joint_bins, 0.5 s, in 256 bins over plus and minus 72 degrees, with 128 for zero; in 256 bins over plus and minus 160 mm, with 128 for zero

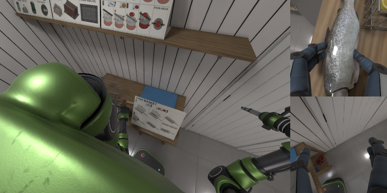R joints 21 23 122 49 -104 94, 626 -321 1332, 66 -11 -74, -17 -99 0, 126, tips 0 -75 146, 12 74 147, -12 74 147. L joints 43 -18 100 -18 -38 157, 272 527 922, -27 48 -83, 92 39 -8, 53, tips 0 36 145, 12 -34 146, -12 -34 146. Torso joints 827. Base. Camera 91 43 1822, 46 35 -82, 60 -80 0

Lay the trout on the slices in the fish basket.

128 128 128 128 128 128 255 128 128 128 128 128 128 128 128 128 128 125 154 135 106 118 53 128 125 127 128 131 127 128 132 127 128 128 128 128
